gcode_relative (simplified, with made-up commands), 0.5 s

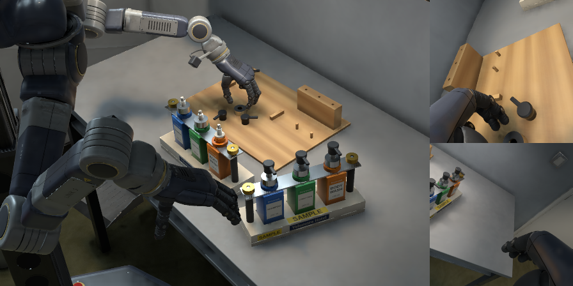R 271 -521 384, 0 0 -100, 98 20 0, 96, tips 15 -12 123, 21 106 124, 4 106 125, -13 107 122, -28 104 102. L 503 243 48, 0 0 -100, -83 56 0, 42, tips 15 -18 124, 24 -75 125, 6 -76 126, -10 -40 66, -22 -39 60. Base. Camera 212 -1287 1160, 10 77 -63, 98 -19 -7

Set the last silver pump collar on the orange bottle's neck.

T2 G91 G1 X-0.6 Y0.5 Z-23.0 A0.0 B0.1 C1.8 S35.1
T2 M100 (thumb) 0.1 -3.4 1.0
T2 M100 (index) 0.0 4.5 0.0
T2 M100 (middle) 0.0 5.0 0.0
